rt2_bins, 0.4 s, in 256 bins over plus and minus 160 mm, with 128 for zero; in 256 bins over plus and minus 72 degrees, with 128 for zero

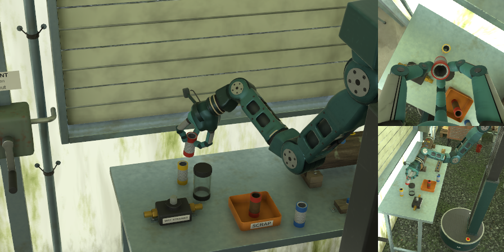R 566 262 214, 37 19 -91, 4 -98 -19, 25, tips 0 -24 151, 19 11 150, -14 8 149. Base. Camera -963 666 1254, 82 -21 -53, -23 -97 2

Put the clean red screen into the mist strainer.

0 73 172 120 125 135 142 238 128 130 126 128 127 127 128 128 128 128 128 128
